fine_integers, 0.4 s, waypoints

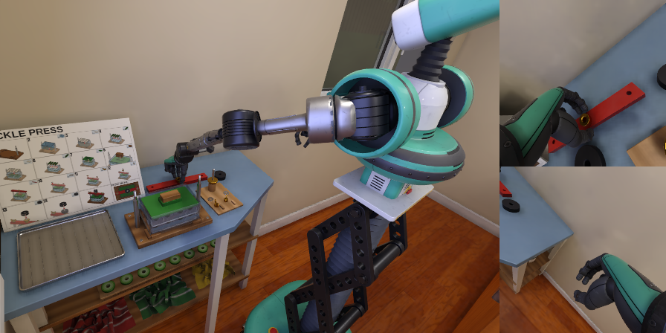R 446 -217 154, -1 0 -100, 98 18 0, 18, tips 15 30 125, 24 63 125, 6 63 126, -10 40 66, -21 39 60. L 609 339 32, 0 0 -100, -100 10 0, 37, tips 15 -21 125, 24 -73 126, 6 -73 126, -10 -40 66, -21 -39 59. Base. Camera -253 808 718, 60 -61 -52, -63 -76 15
44601,-21718,15380,-20028,-24116,9,1777,1480,3035,12459,2394,6321,12523,600,6303,12553,-985,4023,6594,-2110,3866,5991,60883,33935,3216,21112,-23255,-95,3701,1517,-2056,12468,2387,-7253,12558,606,-7263,12568,-975,-4041,6614,-2107,-3909,5923,0,0,0

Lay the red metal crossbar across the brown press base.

44602,-21743,15400,-20028,-24117,8,1788,1481,2980,12457,2397,6325,12522,598,6358,12549,-991,4026,6572,-2084,3859,5995,60907,33985,3238,21140,-23270,-83,2505,1520,-2694,12468,2388,-6610,12559,606,-6620,12570,-978,-4048,6572,-2082,-3902,5926,2,-14,-2
